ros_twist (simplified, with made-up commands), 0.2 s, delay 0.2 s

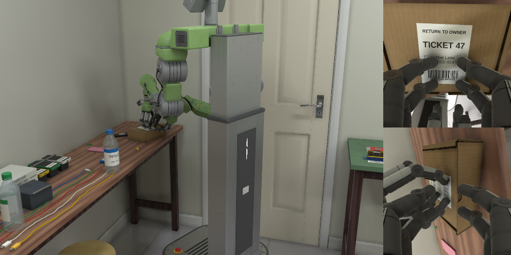R 473 -69 90, 82 7 -57, -57 -4 -82, 30, tips 18 -23 146, 18 23 147, -18 23 147, -18 -23 147. L 534 -59 71, 1 -1 -100, 9 -100 1, 24, tips 19 20 146, 18 -20 146, -18 -20 146, -18 20 146. Base. Camera -1148 1391 704, 66 -70 -28, -73 -68 -1

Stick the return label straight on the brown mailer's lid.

right_twist: {linear: {x: -0.005, y: 0.001, z: 0.003}, angular: {x: 0.00, y: 0.00, z: 0.00}}
right_gripper: {position: 0.030}
right_thumb: {thumb_x: 0.000, thumb_y: 0.000, thumb_z: 0.000}
right_index: {index_x: 0.000, index_y: 0.000, index_z: 0.000}
right_middle: {middle_x: 0.000, middle_y: 0.000, middle_z: 0.000}
right_ring: {ring_x: 0.000, ring_y: 0.000, ring_z: 0.000}
left_twist: {linear: {x: -0.008, y: 0.038, z: -0.045}, angular: {x: 0.00, y: 0.00, z: 0.00}}
left_gripper: {position: 0.024}
left_thumb: {thumb_x: 0.000, thumb_y: 0.034, thumb_z: 0.010}
left_index: {index_x: 0.000, index_y: -0.038, index_z: 0.016}
left_middle: {middle_x: 0.000, middle_y: -0.041, middle_z: 0.015}
left_ring: {ring_x: 0.000, ring_y: 0.043, ring_z: 0.020}
cmd_vel: {linear: {x: 0.000, y: 0.000}, angular: {z: 0.00}}
